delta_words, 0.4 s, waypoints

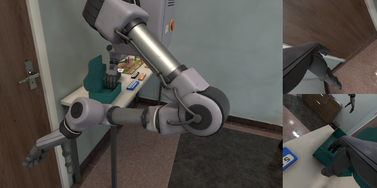R -161 573 1258, 0 100 0, -11 0 -99, 63, tips 15 8 125, 24 86 125, 5 86 125, -14 86 122, -36 86 109. L -248 489 440, -7 94 -32, 96 -2 -28, 96, tips 15 12 123, 26 -105 124, 5 -106 125, -16 -106 122, -40 -102 103. Base. Camera 624, 2 45 89, 100 -5 0

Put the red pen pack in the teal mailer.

R right 6 up 50 near 2 tipaway 1 cw 1 open 1t500499500i500499500m500500500r500500500l500499501 L right 0 B500500500
